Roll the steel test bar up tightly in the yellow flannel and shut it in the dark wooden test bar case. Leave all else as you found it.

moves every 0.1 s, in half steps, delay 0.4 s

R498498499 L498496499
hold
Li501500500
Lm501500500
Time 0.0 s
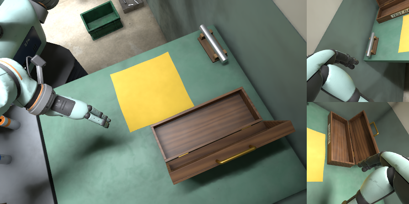C570 R448624288500600500595500468081t513490603i518589604m503590605e373598244 L469613405499600499405499531080t513510603i520411604m505410605e428614468

Li502500500m502500500
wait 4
L498498499i500501500
L506502496501496498500t500494501i500509501m500506500
L516508488501492496500t500489501i500514501m500512500
L537520476500488494500t500488501i500514501m500512500
L555530467500482494500t500488500i500512500m500512500
L567536461501476492500t500489500i500509500m500512500
L575540457499474489500t500495500i500503500m500505500
L575542455500474487500t500495500i500503500m500505500
R496496501 L575542455500474487500t500499500i500501500m500501500
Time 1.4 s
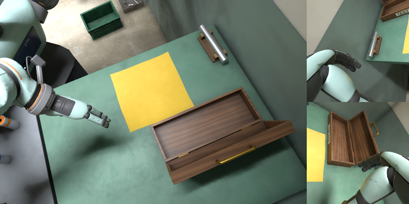C570 R447624288500600500595500468081t513490603i518589604m503590605e374598244 L475617401502600500403502524062t513499605i520426606m505422605e433616464

L575542455502474488500t500491499i500505499m500505499
L577542456502472488500t500499500i500501500m500502500e549536427
L577542456500472487500t500494500i500503500m500504500
L576544453500474487500t500501500i500498500m500500501
L575544455500474487500m500499500
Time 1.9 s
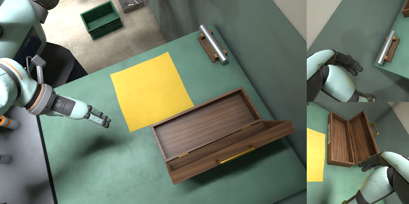C570 R448624288500600500595500468081t513490603i518589604m503590605e373598244 L494627391509600501400509502046t513491605i520433606m505431605e444620453

L577542456500472487500m500499500
L575544455502472488500
L572548458502476488500
L564550464501484490500
L553548471
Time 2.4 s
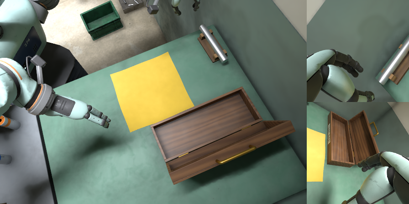C570 R447624288500600500595500468081t513490603i518589604m503590605e373598244 L517640379517598506404518477040t513487604i520434605m505434606e454628433

L536536480499498496500
L520522490
L507510498
hold
hold
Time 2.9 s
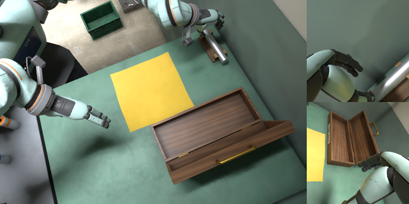C570 R447624288500600500595500468081t513490603i518589604m503590605e373598244 L536654368522597511411525461042t513488604i520433605m505433605e458634411

hold
hold
hold
L495494503
L493494502
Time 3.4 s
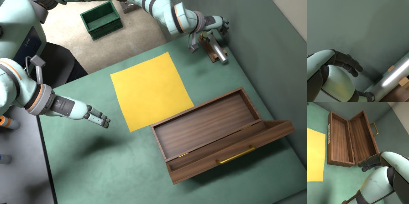C570 R447624288500600500595500468081t513490603i518589604m503590605e373598244 L539657367524597511412526460042t513488604i520433605m505433605e458635408

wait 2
L497496501
Rt500502501i500498501m500498500 L497498501
Rt500507501i500493501m500492500 L497514503
Rt500511501i500489501m500488500 L499534504
Rt500512500i500488500m500488500 L499540504
Rt500512500i500489500m500488500 L497540501
Rt500512500i500489500m500488500 L496528501
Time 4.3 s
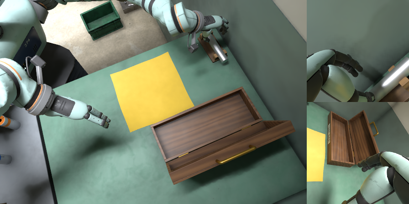C570 R447624288500600500595500468081t513490603i518589604m503589605e373598244 L539657367524597511412526460042t513488604i520433605m505433605e458635408

Rt500514500i500488500m500488500 L496518501
Rt500513500i500489500m500488500 L497508503
Rt500504500i500498500m500499500
Rt501513497i500492498m500495498
Rt500501500i500496500m500496500
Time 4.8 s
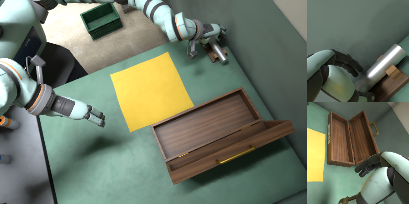C570 R447624288500600500595500468052t513507605i518571606m503571605e373598244 L539667367524597511412526460042t513488604i520433605m505433605e458641410

Rt500505499i500495499m500497499
Rt501515496i500489498m500494499
R497496501t500501500i500499500m500499500
R497494503t501507499i500495499m500497500
Rt499490502i500506501m500502501
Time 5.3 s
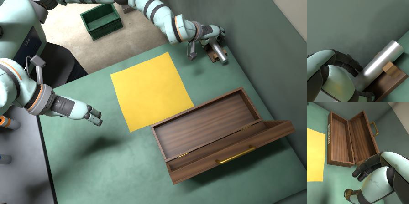C570 R447624288500600500595500468025t513522604i518558605m503560605e373598244 L539669367524597511412526460042t513488604i520433605m505433605e458641410

R497496501i500505501
hold
hold
Lt500495500i500505500m500505500
R497496501
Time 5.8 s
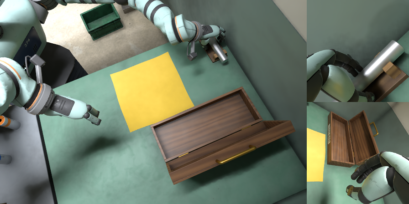C570 R447624288500600500595500468015t513528603i518553604m503557604e373598244 L539669367524597511412526460042t513488604i520433605m505433605e458641410

Lt500495500i500505500m500505500
Lt500496500i500505500m500505500
Lt500496500i500505500m500505500
Li500504500m500505500
Lt500496500i500505500m500505500
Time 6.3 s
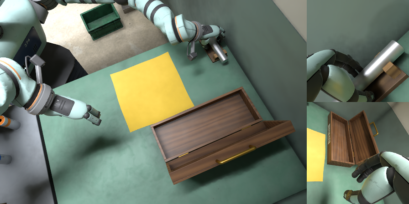C570 R447624288500600500595500468026t512520604i518558605m503559605e373598244 L539669367524597511412526460035t513485604i520436605m505437605e458641410

Lt500496500i500505500m500501500
Lt500496500i500503500
Lt499500500i500501500m500501500
Lt500493498i499505499m500506498
Lt501484495i499509497m500510496
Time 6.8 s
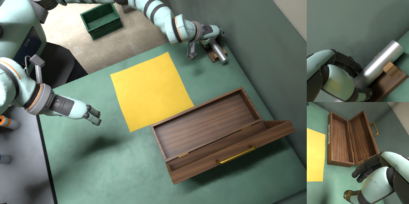C570 R447624288500600500595500468026t512520604i518558605m503559605e373598244 L539669367524597511412526460024t513480604i520443605m505443606e458641410

Lt502477492i498513496m499513495
Lm499512495
L496490501t502478492i498512496m499512495
L496482501
L496466501i499512496
L495444503
L493432502e499466485
L494442500e499470485
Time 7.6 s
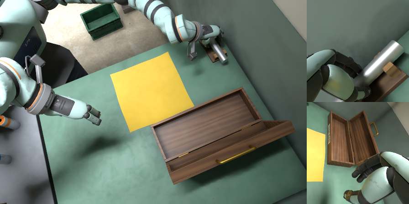C570 R447624288500600500595500468026t512520604i518558605m503559605e373598244 L539669367523597511412526460018t513477604i519446605m505446605e458641410

L494462500e499482485
L496482501e500494487
Lt503476491m500511496
hold
hold
